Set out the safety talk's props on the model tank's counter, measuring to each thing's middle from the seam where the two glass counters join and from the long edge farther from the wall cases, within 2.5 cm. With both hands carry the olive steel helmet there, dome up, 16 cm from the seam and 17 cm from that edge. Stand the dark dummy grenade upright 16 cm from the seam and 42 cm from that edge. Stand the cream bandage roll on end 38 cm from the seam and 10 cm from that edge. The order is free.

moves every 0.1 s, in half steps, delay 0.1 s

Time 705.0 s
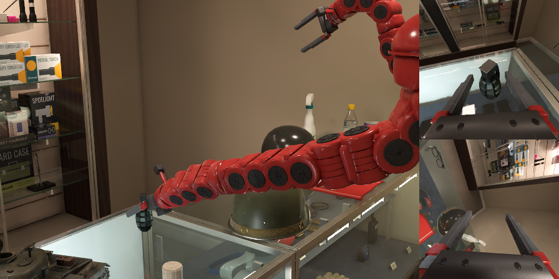C513 R578518701438550561482416551080e643522638 L444638606444550566576500565074e519587530

R501440498e497442501 L503440497e499446504
R501444498e497448501 L503444497e503454505
R501456496e496460501 L503454497e508470507
Le506486506
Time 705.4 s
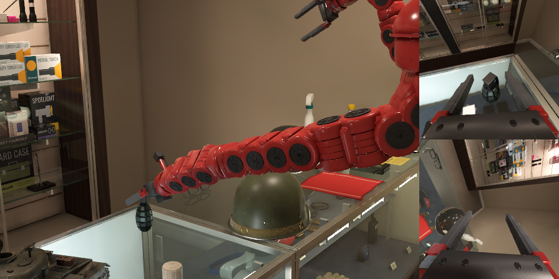C513 R578509701439551561482416551080e643513638 L444629606444550566576500565074e518577530

hold
hold
hold
hold
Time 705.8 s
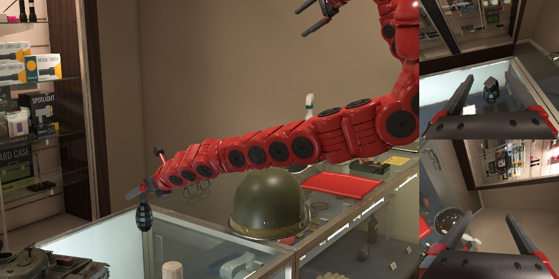C513 R578506700438550561482416551080e643510638 L444626606444550566576500565074e519575530

hold
hold
R500514494498498499500 L508496494505500504500
R494536492496498499492 L512494489511500510506
R490570486495496496500 L522492478521502518500
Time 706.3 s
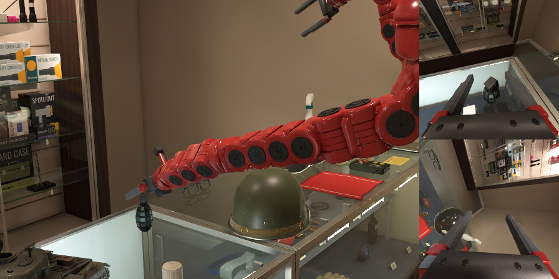C513 R578507700438551560481416551080e643511638 L444626606444549566576500565074e520577529

R484596480491494495486 L531486464527502526500e580630462
R484616473489492494500 L548486444518508527500
R480626470489490496494 L564488435503516528500
R481630468489490496500e441610470 L570490435485522527500
